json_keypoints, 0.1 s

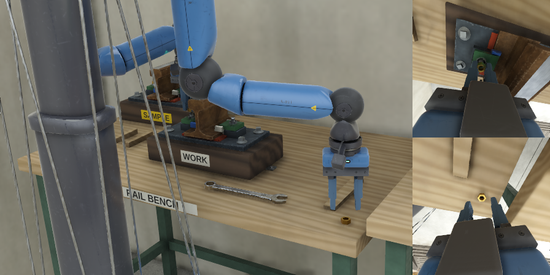R 107 -523 50, 0 0 -100, 22 -98 0, 42. L 418 -11 154, -1 1 -100, -13 -99 -1, 18. Base. Camera -1060 -743 631, 86 40 -33, 40 -91 -8
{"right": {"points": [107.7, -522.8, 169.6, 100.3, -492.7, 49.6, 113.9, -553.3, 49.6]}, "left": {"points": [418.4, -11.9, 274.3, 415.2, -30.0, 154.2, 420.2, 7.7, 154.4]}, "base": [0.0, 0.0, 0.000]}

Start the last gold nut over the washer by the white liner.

{"right": {"points": [107.8, -522.9, 164.3, 98.3, -493.3, 44.3, 116.1, -552.8, 44.4]}, "left": {"points": [418.5, -12.1, 273.0, 415.7, -27.2, 152.9, 419.9, 4.6, 153.1]}}
